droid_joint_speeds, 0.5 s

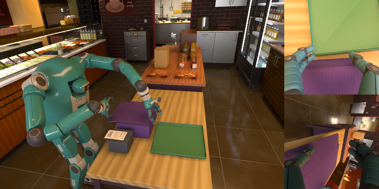R joints 45 52 -36 118 102 -56 -51, 372 -21 140, -7 86 -50, -17 48 86, 84, tips 0 -51 146, 12 50 147, -12 50 147. L joints 103 17 -93 43 -94 63 -40, 675 1 95, 40 3 -92, -3 -100 -5, 85, tips 0 52 145, 12 -50 147, -12 -50 147. Torso joints 473. Base. Camera 942 -988 751, -31 85 -43, 95 32 -4

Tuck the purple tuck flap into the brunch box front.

[-0.04, -0.05, -0.17, -0.01, -0.31, 0.06, 0.01, 0.30, 0.000, -0.003, 0.000, 0.000, 0.000, 0.000, 0.000, 0.000, 0.000, 0.01, 0.06, -0.04, 0.19, -0.05, 0.00, 0.15, 0.33, 0.000, 0.000, 0.000, 0.000, 0.000, 0.000, 0.000, 0.000, 0.000, 0.000, 0.000, 0.000, 0.000]
